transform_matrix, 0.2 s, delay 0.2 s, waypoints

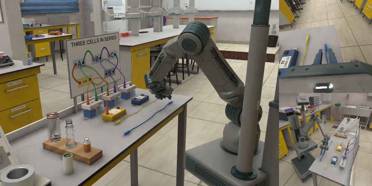R 510 45 57, 38 -70 -60, -89 -45 -5, 21. Base. Camera -609 926 530, 81 -51 -30, -54 -84 -2
matrix: 0.233 -0.894 0.383 0.510 -0.553 -0.446 -0.704 0.045 0.800 -0.047 -0.598 0.057; gripper: 0.021
base: 0.000 0.000 0.000

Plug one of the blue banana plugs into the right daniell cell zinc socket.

matrix: 0.257 -0.895 0.364 0.511 -0.543 -0.445 -0.711 0.042 0.799 -0.015 -0.601 0.045
